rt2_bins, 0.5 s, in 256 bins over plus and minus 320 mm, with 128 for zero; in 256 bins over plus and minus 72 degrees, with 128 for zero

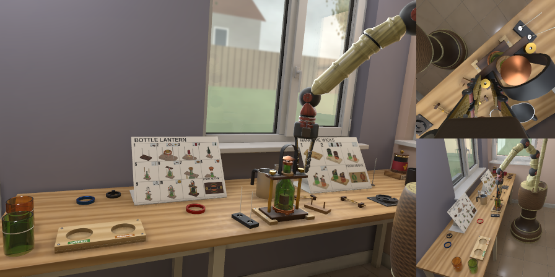R 419 342 205, 1 0 -100, 58 82 1, 23. Base. Camera -541 1095 486, 93 -33 -16, -33 -94 6

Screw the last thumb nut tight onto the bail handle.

0 128 128 128 129 128 97 219 128 128 128
